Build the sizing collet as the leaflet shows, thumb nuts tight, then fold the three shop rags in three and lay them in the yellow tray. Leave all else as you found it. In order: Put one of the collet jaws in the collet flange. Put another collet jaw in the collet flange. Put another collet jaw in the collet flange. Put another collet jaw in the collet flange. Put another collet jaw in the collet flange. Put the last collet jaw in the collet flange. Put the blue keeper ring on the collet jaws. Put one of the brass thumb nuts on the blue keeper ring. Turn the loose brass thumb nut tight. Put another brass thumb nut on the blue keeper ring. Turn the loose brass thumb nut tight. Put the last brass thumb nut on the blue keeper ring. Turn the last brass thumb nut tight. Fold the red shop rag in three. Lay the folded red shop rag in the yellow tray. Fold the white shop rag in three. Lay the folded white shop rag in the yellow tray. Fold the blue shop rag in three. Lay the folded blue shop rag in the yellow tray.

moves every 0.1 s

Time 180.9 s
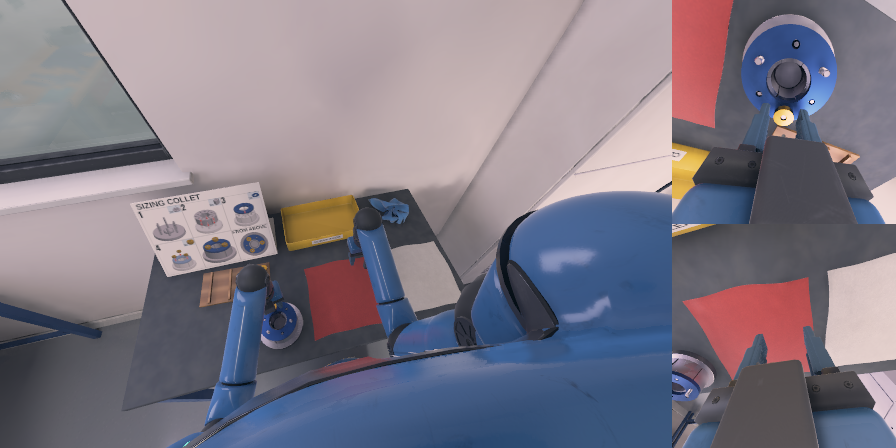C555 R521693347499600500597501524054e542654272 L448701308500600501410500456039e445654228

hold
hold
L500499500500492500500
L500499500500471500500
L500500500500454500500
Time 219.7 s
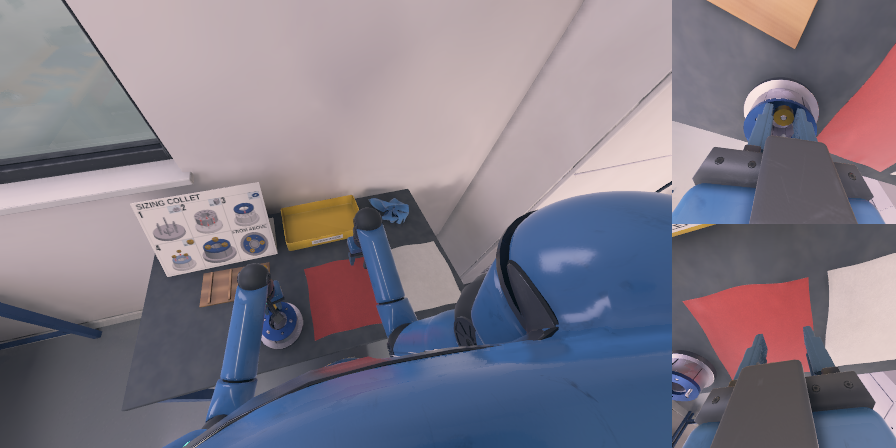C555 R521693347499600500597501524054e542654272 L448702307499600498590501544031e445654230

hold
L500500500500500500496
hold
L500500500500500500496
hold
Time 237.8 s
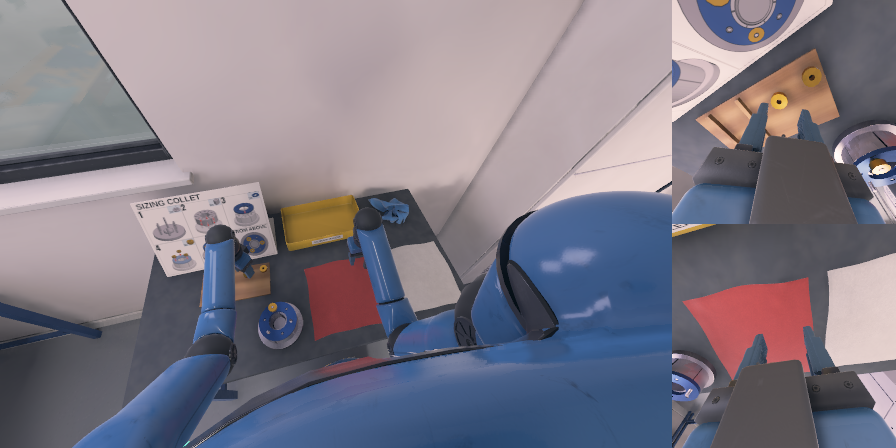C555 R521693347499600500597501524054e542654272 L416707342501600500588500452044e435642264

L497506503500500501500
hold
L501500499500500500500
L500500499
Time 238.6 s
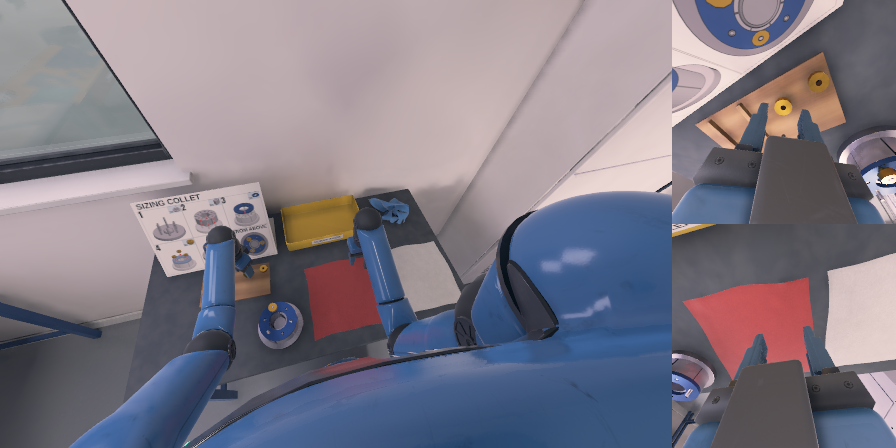C555 R521693347499600500597501524054e542654272 L415710343500600500588500452044e434641266

L500505500
L500505499500501500500
L500505500
L500505500
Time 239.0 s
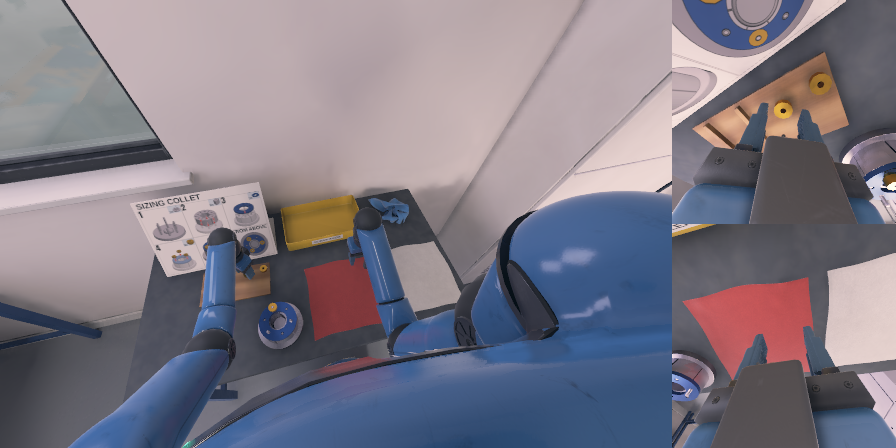C555 R521693347499600500597501524054e542654272 L415712343500600500587500451044e434641266

L500505500
L500505499
L500505500
L500505500
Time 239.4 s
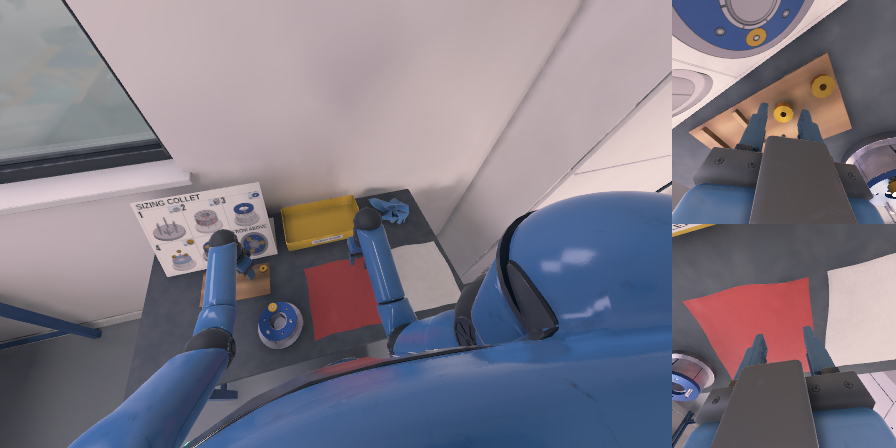C555 R521693347499600500597501524054e542654272 L415714343500600500587500451044e434641267

L500505500
hold
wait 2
L500500500500500500460
L500500500500500500460
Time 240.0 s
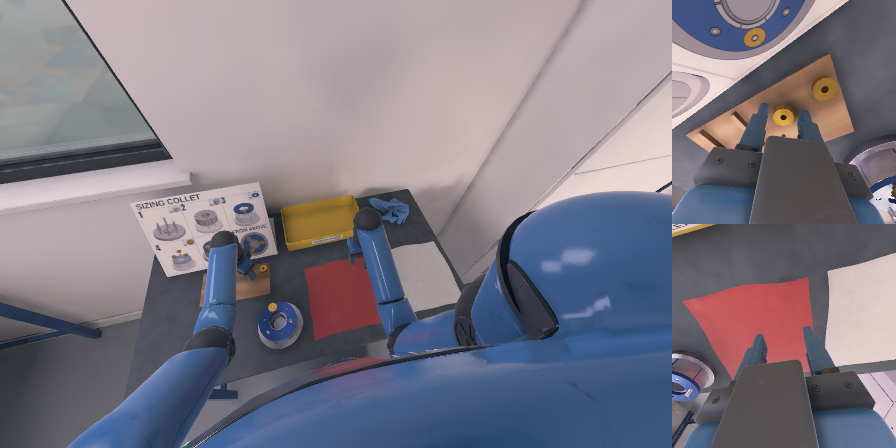C555 R521693347499600500597501524054e542654272 L415716343500600500587500451044e434641267

L500500500500500500460
hold
L500499500500500500469
hold
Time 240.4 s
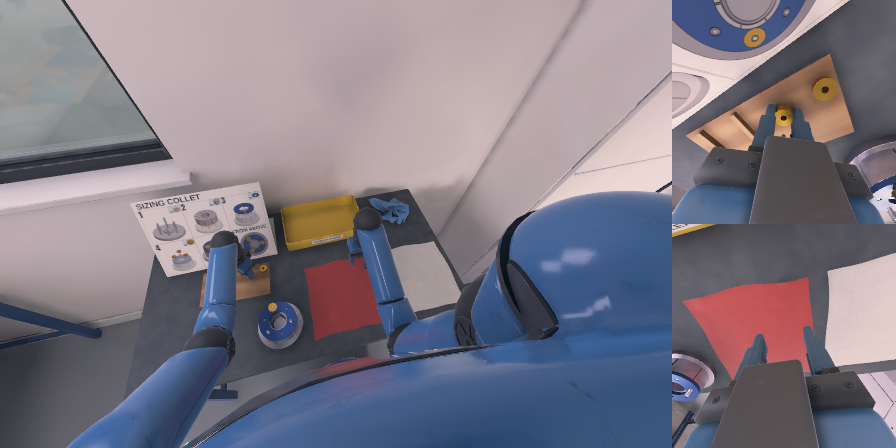C555 R521693347499600500597501524054e542654272 L415716343500600500587500451025e434641267

hold
hold
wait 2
L501494499
L501486498
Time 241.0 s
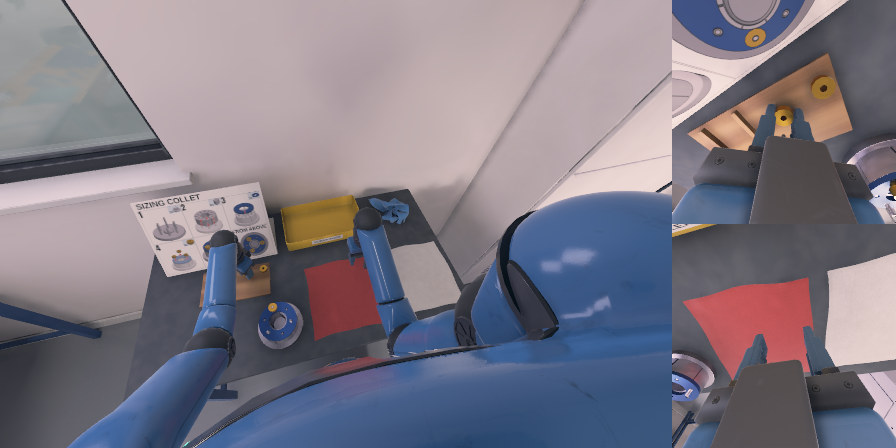C555 R521693347499600500597501524054e542654272 L415714343500600500587500451025e434641266

L501474497
L502464495
L506462491500499500500
L510467484500497500500
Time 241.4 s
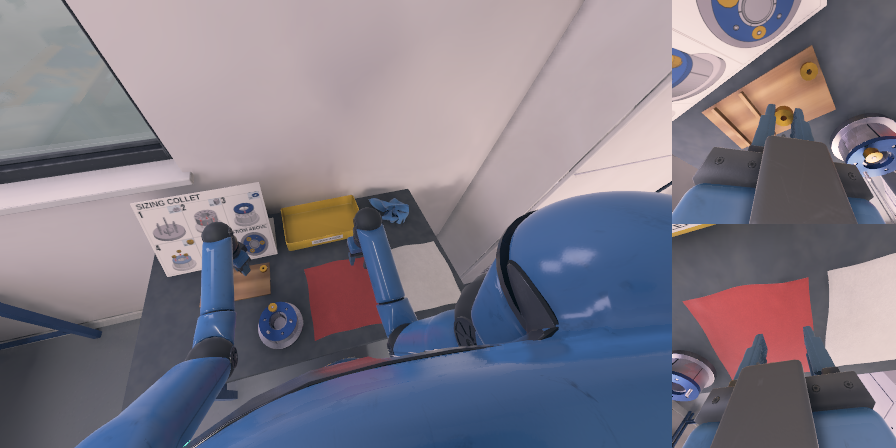C555 R521693347499600500597501524054e542654272 L417699340500600501588500452025e435643262

L513477477499492500500
L517486471499487500500
L520493467500486500500
L520496464500486499500
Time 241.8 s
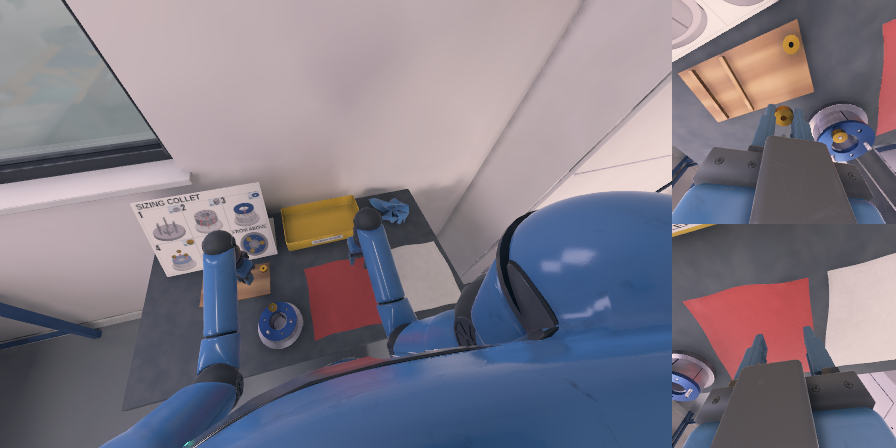C555 R521693347499600500597501524054e542654272 L424693328499600500594501467025e439649251

L520497464500486499500
L521498465499487500500
L521498465499487500500
L521497465500486499500
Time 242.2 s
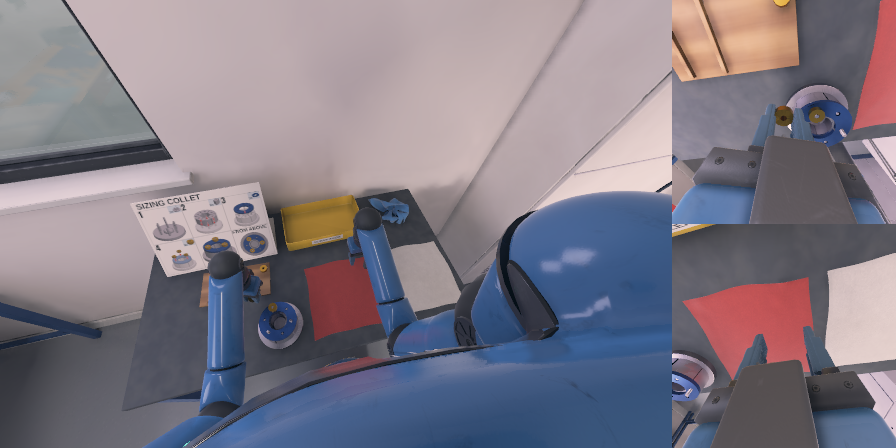C555 R521693347499600500597501524054e542654272 L434692311500600500600500490025e443653235

L520497464500486499500
L520498464499486500500
L521498465500486500500
L520497467500487500500
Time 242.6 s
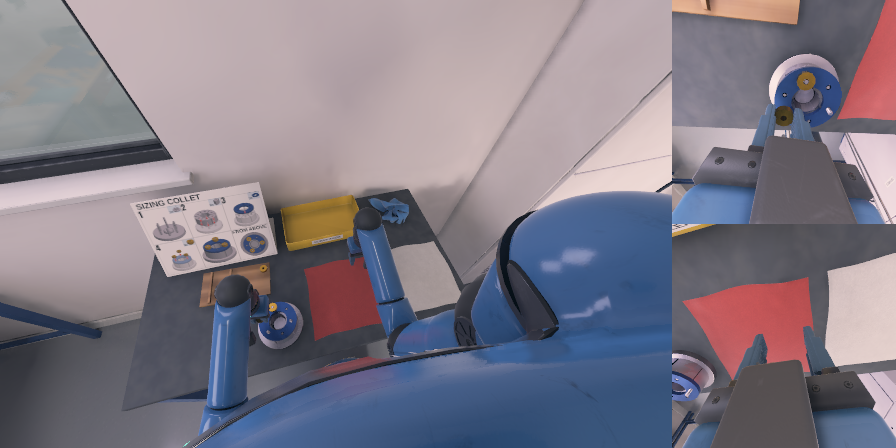C555 R521693347499600500597501524054e542654272 L442691297500600501600500510025e445654219

L514498475499491499500
L508499485499495499500
L504499493500497500500
hold
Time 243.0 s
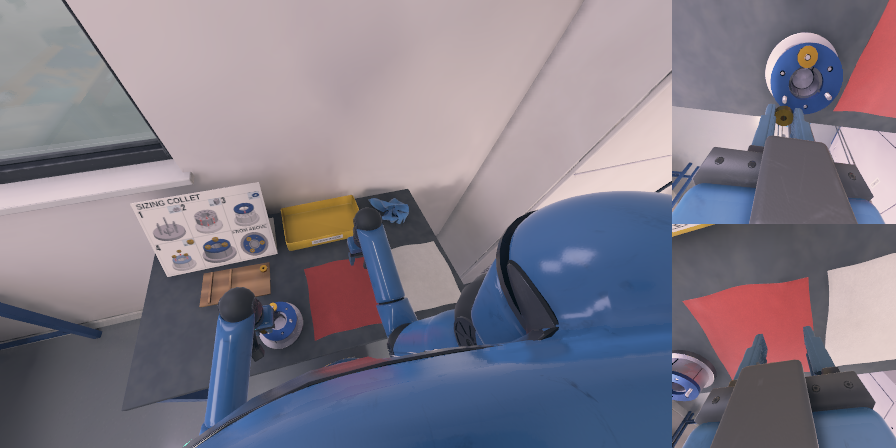C555 R521693347499600500597501524054e542654272 L447690289500600500598500520025e445654212

hold
hold
hold
L500502500
L500504501
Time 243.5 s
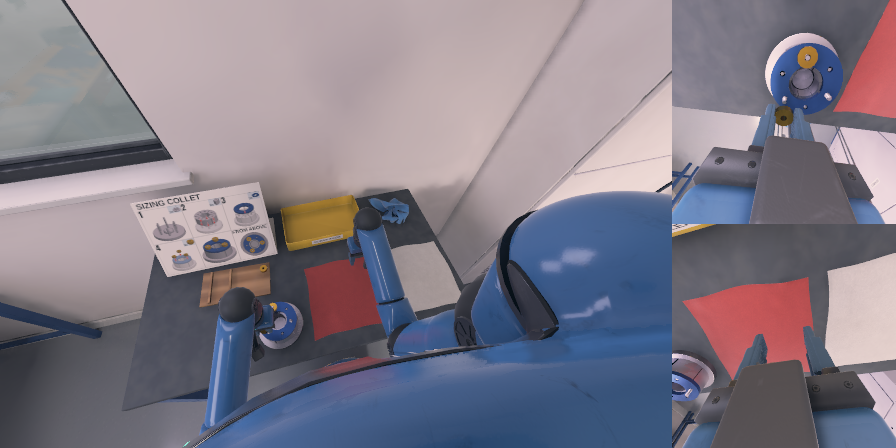C555 R521693347499600500597501524054e542654272 L447690289500600500598500520025e445654212

L501504500
L501503500
L500504500
L500504500
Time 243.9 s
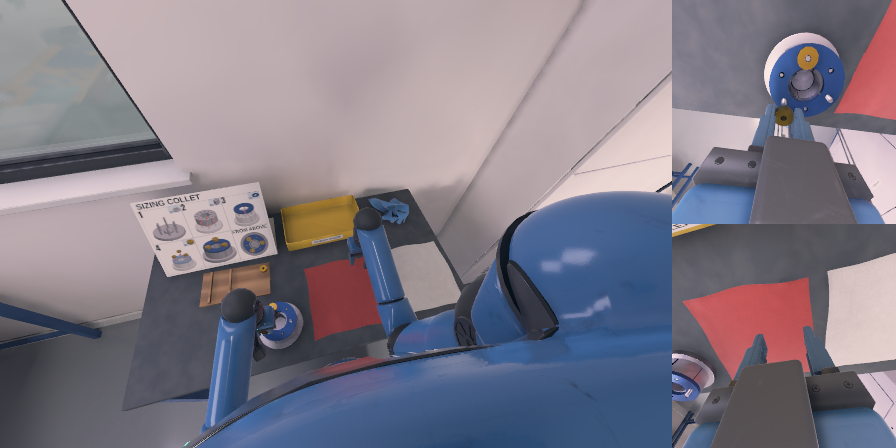C555 R521693347499600500597501524054e542654272 L447693289500600500598500520025e445654211

L500503500
L500504500
L500504500
L500504501
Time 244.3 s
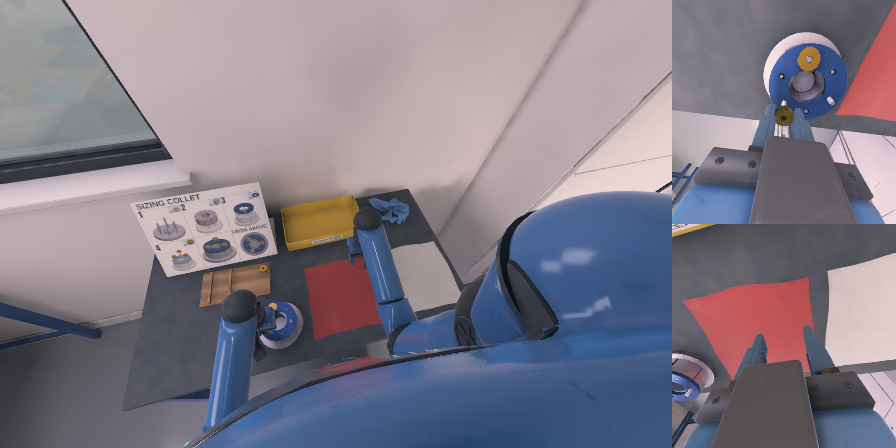C555 R521693347499600500597501524054e542654272 L447695289500600500598500520025e445654211

L500504501
L500503500
L500503500
L500504500
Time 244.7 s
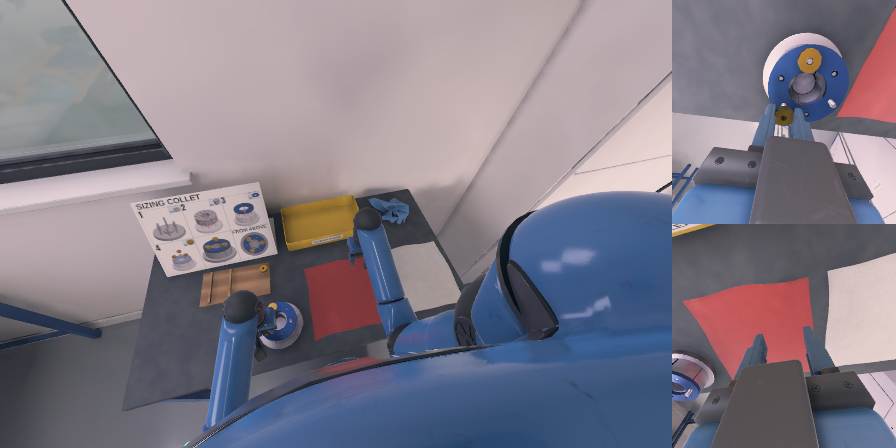C555 R521693347499600500597501524054e542654272 L447696289500600500598500520025e445654211

L500504500
L500504500
L500504500
L500504499
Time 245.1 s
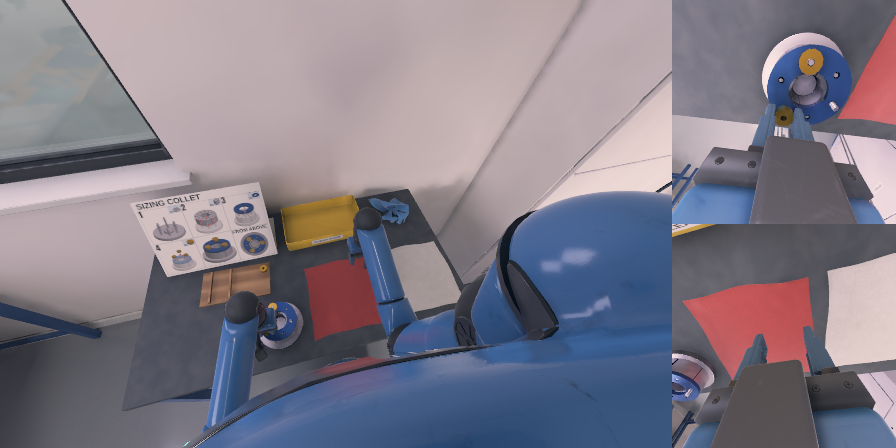C555 R521693347499600500597501524054e542654272 L447698289500600500598500520025e445654211

L500504500
L500504500
L500504500
L500504500
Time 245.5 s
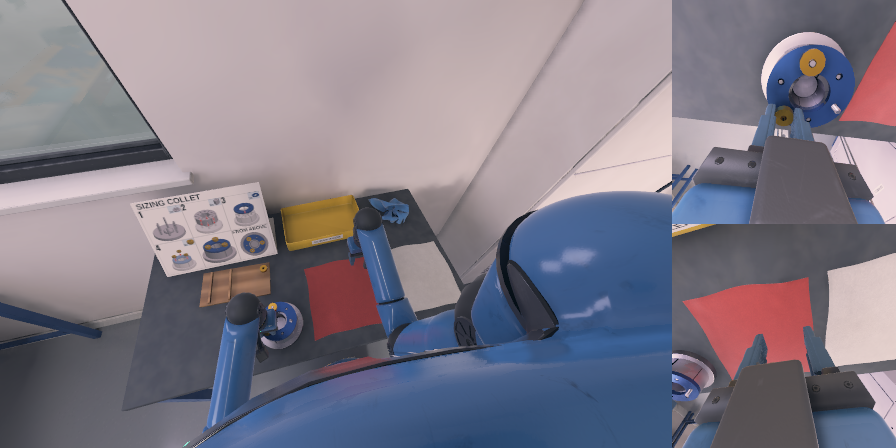C555 R521693347499600500597501524054e542654272 L447700289500600500598500520025e445654210

L500503500
L500500500
hold
hold
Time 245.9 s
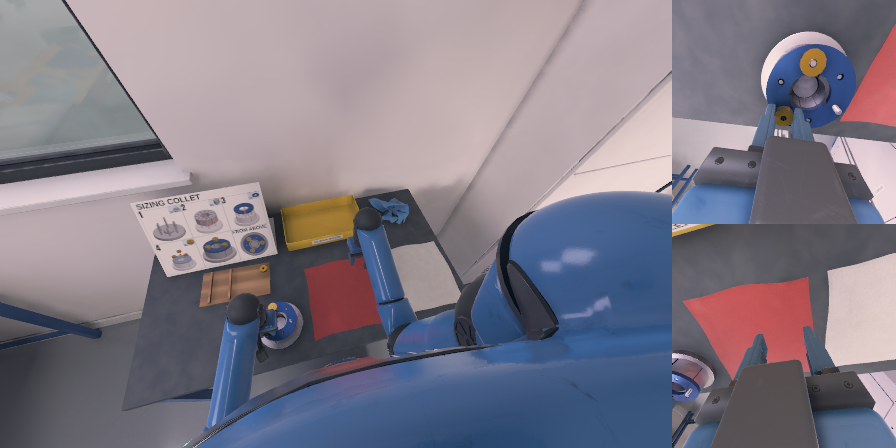C555 R521693347499600500597501524054e542654272 L447701289500600500598500520025e445654210

hold
hold
hold
L500500500500500500506
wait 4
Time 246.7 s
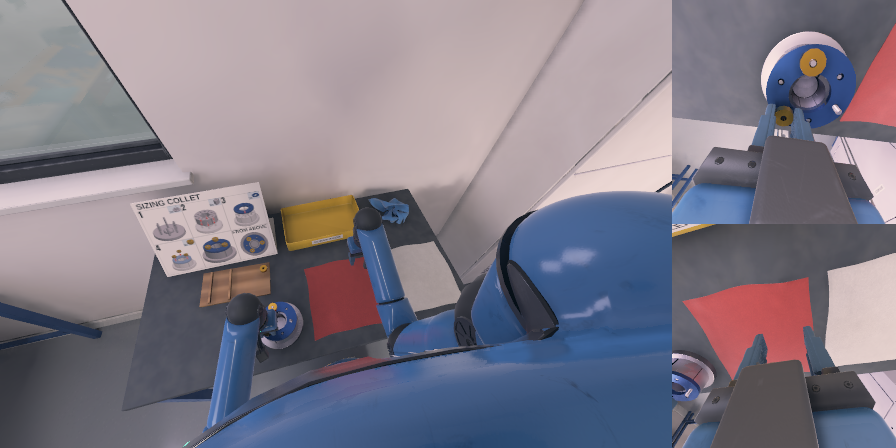C555 R521693347499600500597501524054e542654272 L447701289500600500598500520025e445654210

hold
hold
L500500500500502500500
L500500500500508500500
L500500500500513500500
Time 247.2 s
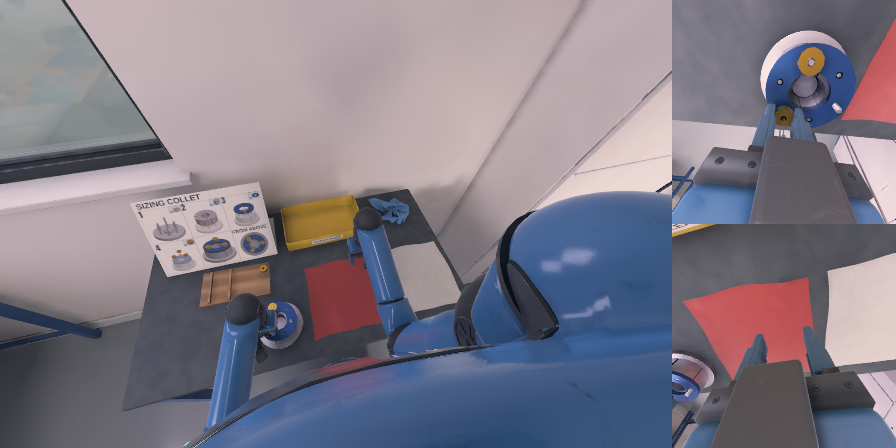C555 R521693347499600500597501524054e542654272 L447701289500600500599500514025e445654210

L500500500500515500500
L500500500500515500500
L500500500500515500500
L500500500500515500500
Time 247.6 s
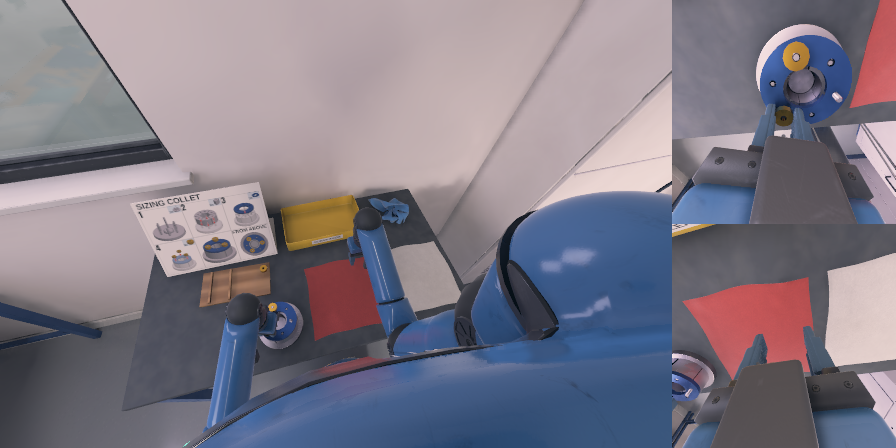C555 R521693347499600500597501524054e542654272 L447701289500600500600500491025e445654210

L500500500500515500500
L500500500500515500500
L500500500500515500500
L500500500500515500500
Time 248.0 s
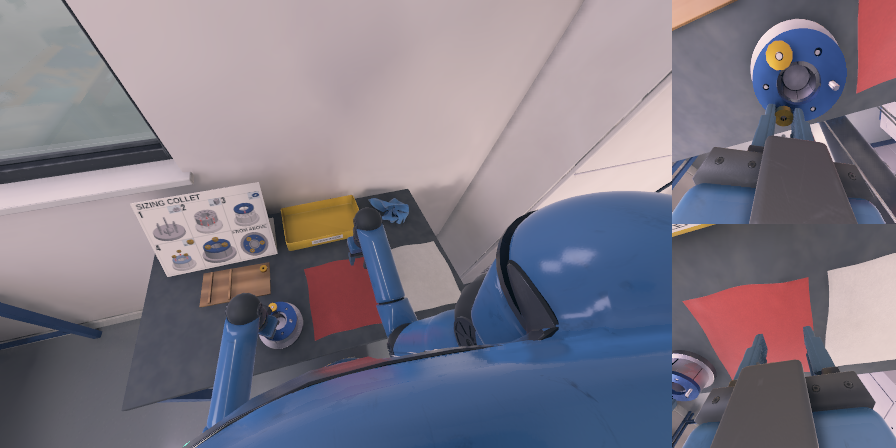C555 R521693347499600500597501524054e542654272 L447701289500600500595500468025e445654210

L500500500500515500500
L500500500500515500500
L500500500500515500500
L500500500500515500500
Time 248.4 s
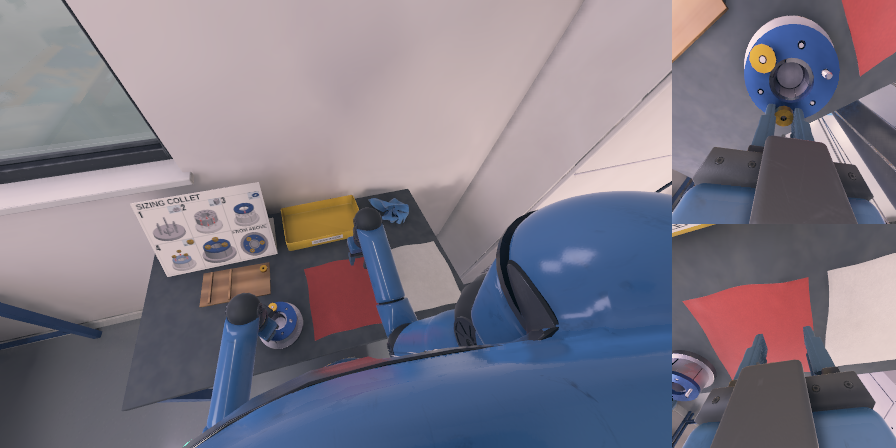C555 R521693347499600500597501524054e542654272 L447701289500600500586500449025e445654210

L500500500500515500500
L500500500500515500500
L500500500500514500500
L500500500500512500500
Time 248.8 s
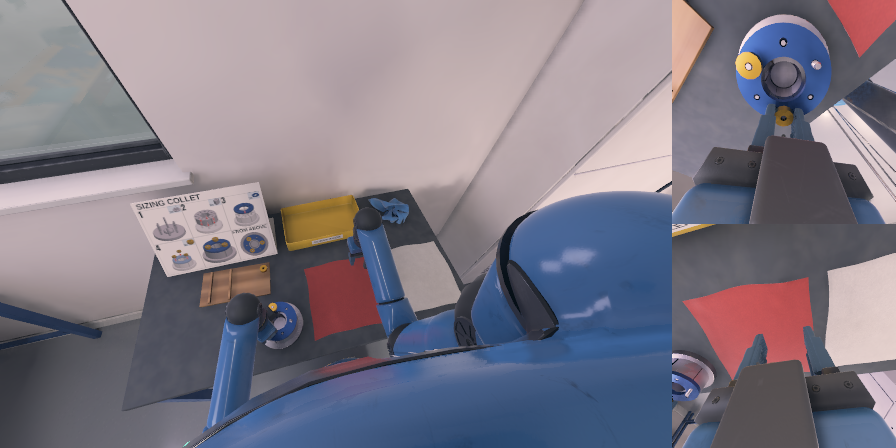C555 R521693347499600500597501524054e542654272 L447701289500600500570500429025e445654210

hold
L500500500500502500500
hold
hold
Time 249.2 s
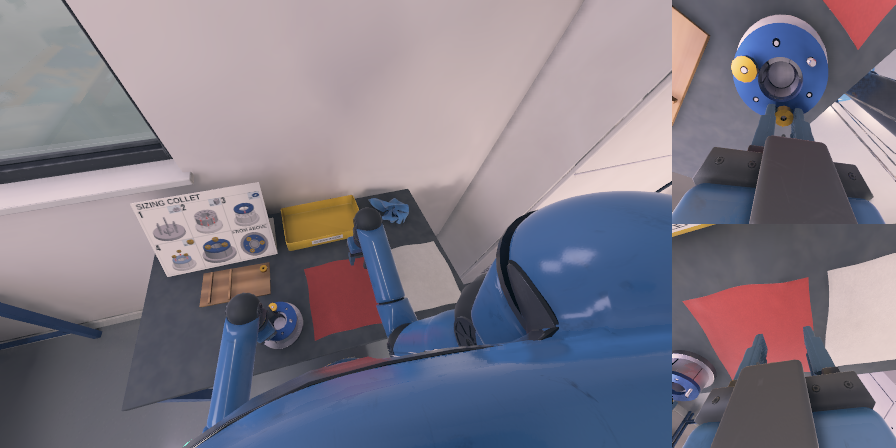C555 R521693347499600500597501524054e542654272 L447701289500600500566500425025e445654210

L500500500500506500500
L500500500500520500500
L500500500500532500500
L500500500500537500500
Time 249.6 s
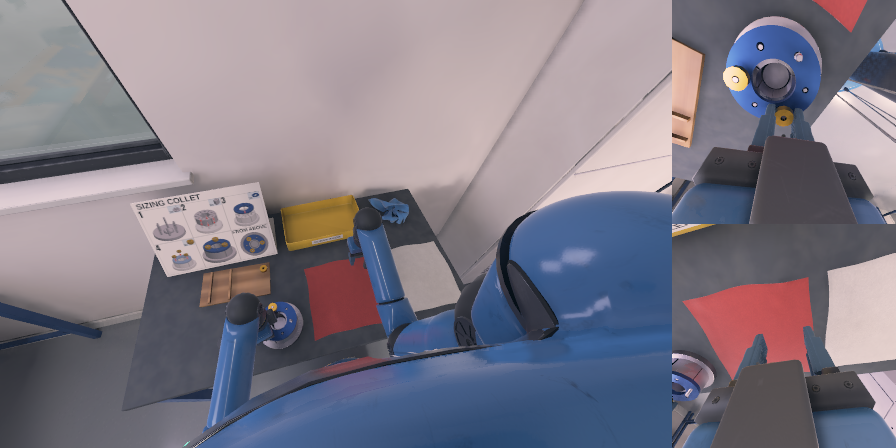C555 R521693347499600500597501524054e542654272 L447701289500600500542500409025e445654210

L500500500500538500500
L500500500500538500500
L500500500500538500500
L500500500500538500500
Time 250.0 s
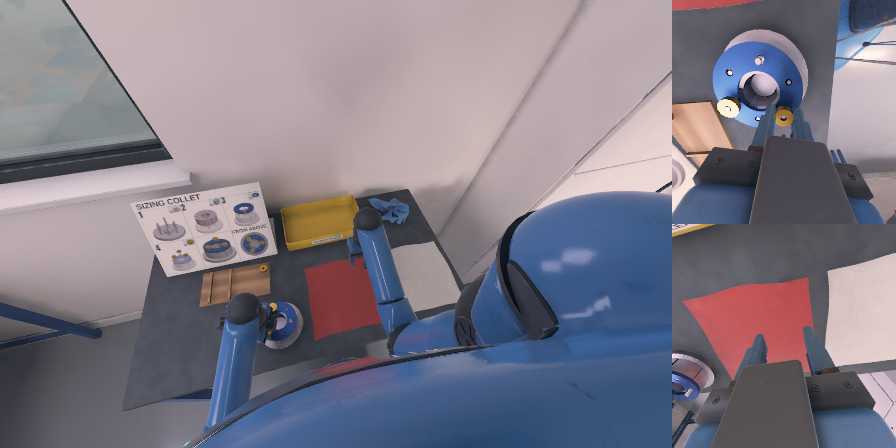C555 R521693347499600500597501524054e542654272 L447701289500600500485500401025e445654210

L500500500500537500500
L500500500500537500500
L500500501500538500500
L500500501501538500500
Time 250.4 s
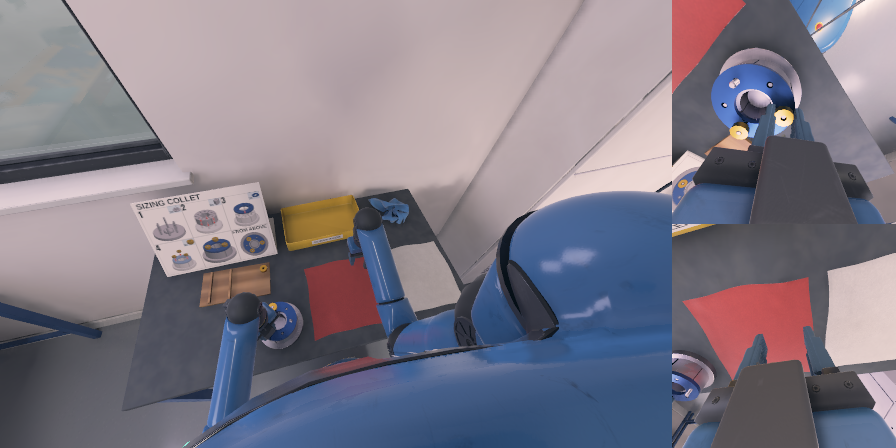C555 R521693347499600500597501524054e542654272 L447701289500600499439500421025e445654211

L500500500501531500500
L500500500500516500500
L500500500500505500500
hold
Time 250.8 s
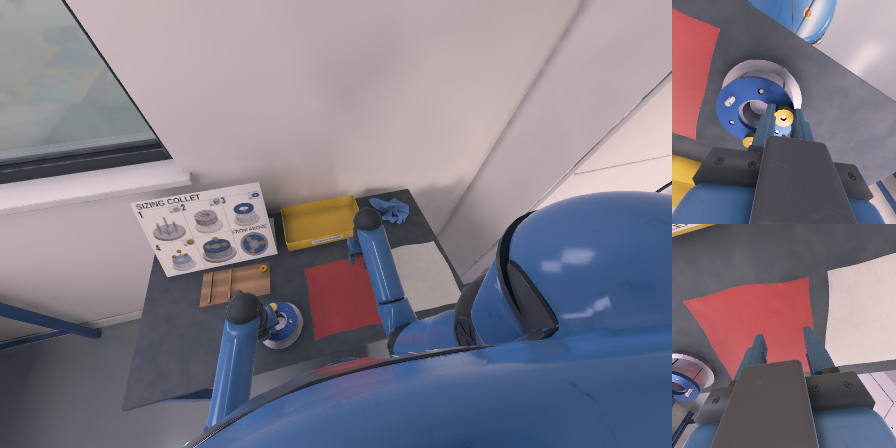C555 R521693347499600500597501524054e542654272 L447701289500600500415500448025e445654210

hold
L500500500500500500514
hold
hold
hold
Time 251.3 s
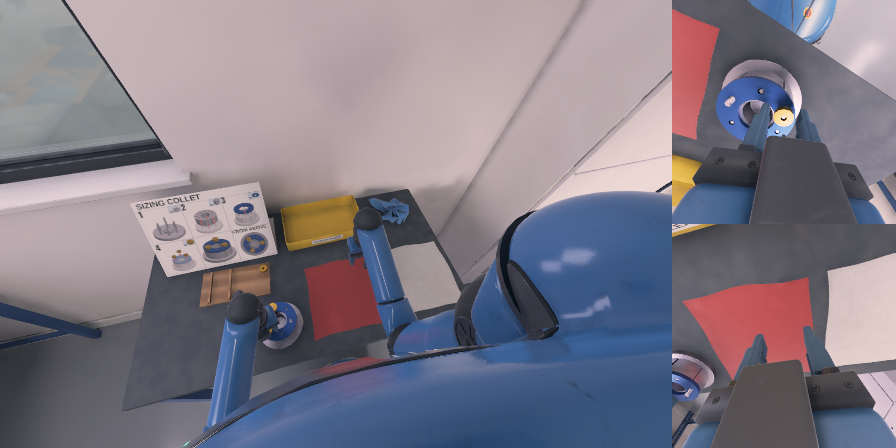C555 R521693347499600500597501524054e542654272 L447701289500600500415500448039e445654210

hold
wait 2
L500499500500492500500
L500499500500471500500
L500500500500453500500
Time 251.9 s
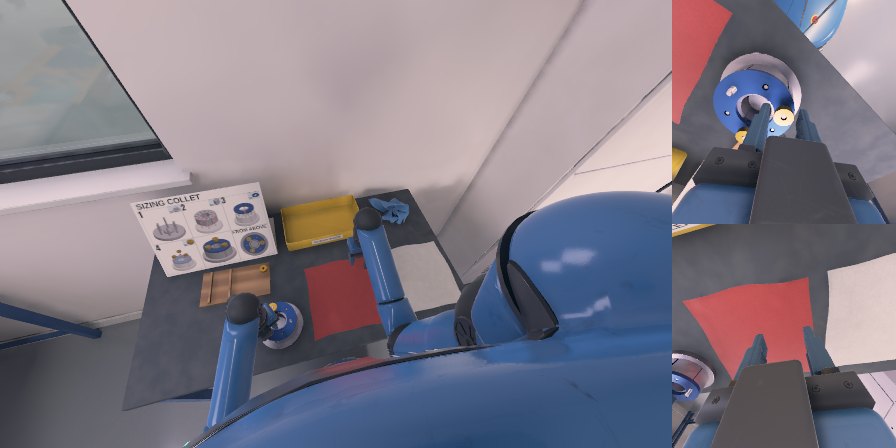C555 R521693347499600500597501524054e542654272 L447701289500600500434500425039e445654210

L500500499500448500500
L500500499500448500500
L500500500500447500500
L500500500500447500500
